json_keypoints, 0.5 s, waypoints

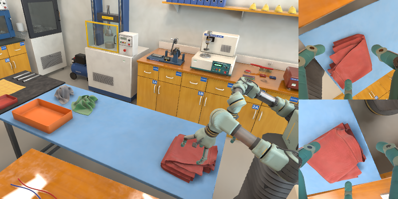R 496 29 185, 14 1 -99, -35 94 -4, 122, tips 0 -69 147, 60 34 147, -60 35 147. L 645 276 258, 31 -16 -94, 95 -4 32, 103, tips 0 59 146, 51 -30 147, -52 -30 147. Base. Camera 721 1043 940, 18 -85 -50, -97 -23 5
{"right": {"points": [479.4, 28.0, 303.8, 520.5, -36.9, 187.5, 470.9, 95.8, 182.3], "thumb": [0.0, -68.9, 146.6], "index": [59.5, 34.2, 146.6], "middle": [-59.7, 34.7, 147.1]}, "left": {"points": [608.6, 296.2, 370.9, 703.6, 274.3, 277.9, 587.1, 278.7, 239.0], "thumb": [0.0, 59.5, 146.5], "index": [51.4, -29.8, 146.8], "middle": [-51.6, -29.7, 146.8]}, "base": [0.0, 0.0, 0.000]}

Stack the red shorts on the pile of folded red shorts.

{"right": {"points": [494.1, 63.1, 247.2, 517.9, -4.1, 127.2, 474.4, 131.8, 127.3], "thumb": [0.0, -68.7, 146.6], "index": [59.7, 34.2, 146.6], "middle": [-60.7, 34.7, 147.1]}, "left": {"points": [609.2, 296.3, 370.6, 704.6, 274.3, 277.6, 587.4, 278.8, 238.5], "thumb": [0.0, 58.9, 146.4], "index": [51.2, -29.7, 146.7], "middle": [-51.4, -29.8, 146.7]}}
